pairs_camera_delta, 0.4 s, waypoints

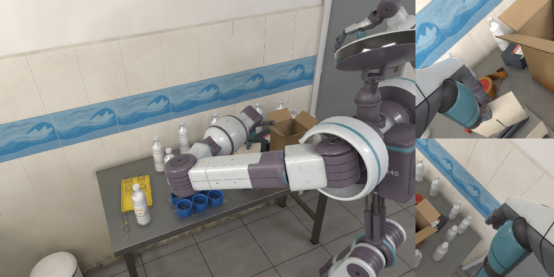R 688 -416 1564, 5 83 56, -67 -38 64, 119, tips 21 -14 152, 30 130 154, 6 130 155. L 198 31 1609, 4 83 55, 13 54 -83, 0, tips 22 -48 153, 30 -64 155, 7 -65 154. Base. Camera 1942, -5 -83 -55

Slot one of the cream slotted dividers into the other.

R: position x=+0 y=+0 z=+0 | L: position x=-2 y=-47 z=-32 rotation rx=+0.9 ry=+20.5 rz=+13.6 grip=+1 thumb thumb_x=+4 thumb_y=-36 thumb_z=-17 index index_x=-2 index_y=+26 index_z=-13 middle middle_x=+0 middle_y=+12 middle_z=-6
